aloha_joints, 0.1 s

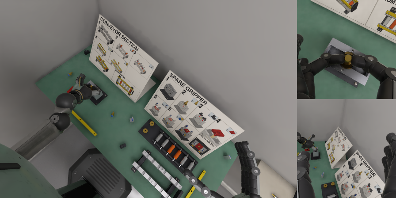R joints -15 45 46 130 -66 37 135, 416 -261 496, 43 90 -7, 87 -39 29, 126, tips 0 -75 145, 23 74 147, 0 74 147, -23 74 147. L joints -29 -3 -4 124 34 -49 78, 426 314 98, 63 29 -72, 39 -92 -3, 7, tips 0 15 129, 23 -78 145, 0 -9 131, -23 -78 145. Torso joints 924. Base. Camera 283 -101 888, 35 16 -92, 64 -76 11
[-0.500, -0.054, -0.065, 2.160, 0.586, -0.850, 1.361, 0.06, 0.000, 0.015, 0.129, 0.023, -0.078, 0.145, 0.000, -0.009, 0.131, -0.023, -0.078, 0.145, -0.261, 0.785, 0.794, 2.262, -1.153, 0.639, 2.363, 1.00, 0.000, -0.075, 0.145, 0.023, 0.074, 0.147, 0.000, 0.074, 0.147, -0.023, 0.074, 0.147, 0.924, 0.000, 0.000, 0.000]

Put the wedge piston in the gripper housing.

[-0.502, -0.053, -0.061, 2.153, 0.573, -0.844, 1.373, 0.00, 0.000, 0.007, 0.124, 0.023, -0.078, 0.145, 0.000, 0.005, 0.122, -0.023, -0.078, 0.145, -0.261, 0.785, 0.795, 2.262, -1.153, 0.640, 2.363, 1.00, 0.000, -0.075, 0.145, 0.023, 0.074, 0.147, 0.000, 0.074, 0.147, -0.023, 0.074, 0.147, 0.924, 0.000, 0.000, 0.000]
